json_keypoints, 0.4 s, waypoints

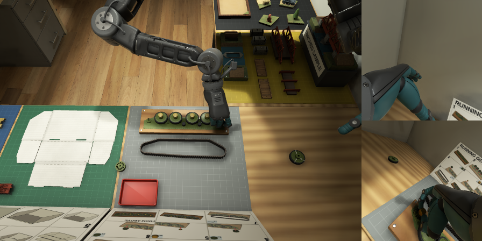R 498 -61 35, 0 -1 -100, 97 25 0, 0, tips 9 35 107, 26 56 107, 7 45 70, -11 42 62. L 751 164 371, 59 -51 -63, -73 -67 -15, 96, tips 15 12 123, 21 -106 124, 4 -106 125, -13 -107 122. Base. Camera 926 -165 748, -52 -3 -86, -2 100 -2
{"right": {"points": [497.7, -59.6, 154.9, 488.1, -63.2, 34.9, 507.5, -58.1, 34.9], "thumb": [9.5, 35.2, 106.7], "index": [26.2, 56.0, 107.4], "middle": [6.7, 44.5, 69.6], "ring": [-10.7, 41.7, 61.8]}, "left": {"points": [679.9, 225.1, 446.6, 708.1, 125.7, 362.4, 792.9, 203.1, 379.3], "thumb": [15.0, 12.0, 123.1], "index": [21.1, -105.6, 124.2], "middle": [4.0, -106.2, 125.3], "ring": [-12.6, -106.9, 121.5]}, "base": [0.0, 0.0, 0.000]}

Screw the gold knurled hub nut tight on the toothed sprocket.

{"right": {"points": [497.8, -59.1, 155.0, 488.1, -62.7, 35.0, 507.5, -57.7, 35.0], "thumb": [18.6, 40.8, 103.0], "index": [20.1, 52.5, 104.5], "middle": [6.7, 44.5, 69.8], "ring": [-10.7, 41.7, 61.4]}, "left": {"points": [680.0, 225.2, 446.6, 708.2, 125.8, 362.4, 792.9, 203.2, 379.3]}, "base": [-0.1, 0.0, 0.000]}
